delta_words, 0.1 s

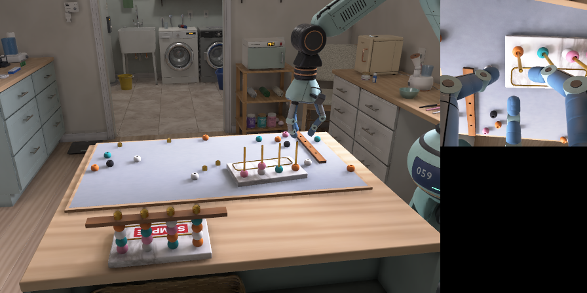R 222 370 1010, -1 100 0, -97 -1 24, 40, tips 0 -28 147, 24 14 147, -24 14 147. Base. Camera 516, 0 38 92, 100 1 0

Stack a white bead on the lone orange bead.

R right 25 up 10 away 31 ccw 7 open 1t500500500i500500500m500501500 B500500500
